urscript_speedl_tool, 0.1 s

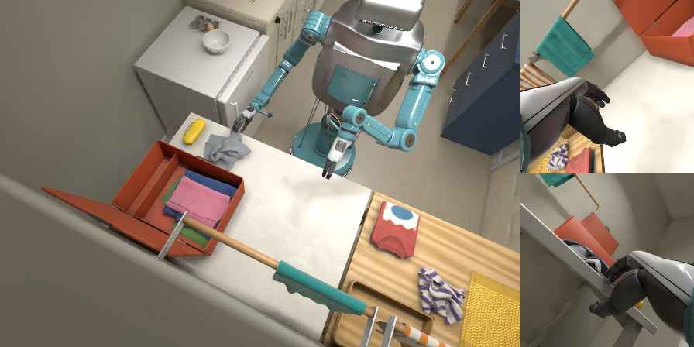R -91 1294 832, -51 56 -65, -34 -83 -45, 56, tips 15 11 125, 21 82 125, 4 82 125. L 285 1036 495, -8 98 -19, 38 21 90, 66, tips 15 -6 124, 21 -87 126, 4 -87 125. Base. Camera 1278, 1 91 41, 100 -2 0

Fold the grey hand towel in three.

speedl(in_tool([-0.032, 0.041, 0.001, 0.11, 0.19, -0.11]), a=5) # right
rq_move(112) # right
set_thumb([0.000, 0.000, 0.000]) # right
set_index([0.000, 0.000, 0.000]) # right
set_middle([0.000, 0.000, 0.000]) # right
speedl(in_tool([0.000, 0.000, 0.000, 0.00, 0.00, 0.00]), a=5) # left
rq_move(80) # left
set_thumb([0.000, 0.000, 0.000]) # left
set_index([0.000, 0.000, 0.000]) # left
set_middle([0.000, 0.000, 0.000]) # left
set_base([0.000, 0.000, 0.00])
